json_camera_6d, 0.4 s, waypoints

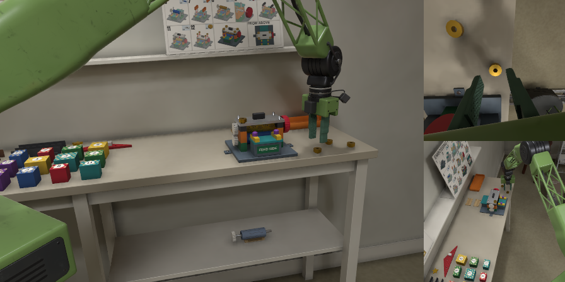R 331 -3 1031, 5 95 31, 39 27 -88, 40. Base. Camera 382, -5 -95 -32
{"arm": {"position": [0.331, -0.003, 1.031], "rotation": [0.918, -0.170, 0.357, 0.392, 0.270, -0.879], "gripper": 0.040}, "base": [0.000, 0.000, 0.000]}

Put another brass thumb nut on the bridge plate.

{"arm": {"position": [0.333, 0.032, 1.040], "rotation": [0.915, -0.173, 0.364, 0.400, 0.269, -0.876], "gripper": 0.040}, "base": [0.000, 0.000, 0.000]}
